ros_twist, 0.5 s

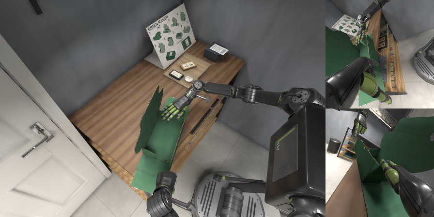R 526 -182 871, 11 44 -89, 44 78 44, 29, tips 53 104 75, 27 143 97, 4 153 102, -17 147 95, -41 122 86. L 422 191 933, -2 1 -100, -16 99 1, 71, tips 15 12 123, 16 -106 124, 6 -44 74, -10 -40 67, -21 -39 59. Base. Camera 381 369 1770, 23 -53 -82, -92 -39 0

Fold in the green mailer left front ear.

right_twist: {linear: {x: 0.000, y: 0.000, z: 0.000}, angular: {x: 0.00, y: 0.00, z: 0.00}}
right_gripper: {position: 0.031}
right_thumb: {thumb_x: -0.001, thumb_y: 0.002, thumb_z: -0.002}
right_index: {index_x: 0.000, index_y: 0.000, index_z: 0.000}
right_middle: {middle_x: 0.000, middle_y: 0.000, middle_z: 0.000}
right_ring: {ring_x: 0.001, ring_y: -0.007, ring_z: 0.005}
right_little: {little_x: 0.002, little_y: 0.002, little_z: 0.000}
left_twist: {linear: {x: 0.102, y: -0.009, z: -0.032}, angular: {x: 0.01, y: -0.01, z: 0.00}}
left_gripper: {position: 0.071}
left_thumb: {thumb_x: 0.000, thumb_y: 0.000, thumb_z: 0.000}
left_index: {index_x: 0.000, index_y: 0.000, index_z: 0.000}
left_middle: {middle_x: 0.000, middle_y: 0.000, middle_z: 0.000}
left_ring: {ring_x: 0.000, ring_y: 0.000, ring_z: 0.000}
left_little: {little_x: 0.000, little_y: 0.000, little_z: 0.000}
cmd_vel: {linear: {x: 0.000, y: 0.000}, angular: {z: 0.000}}
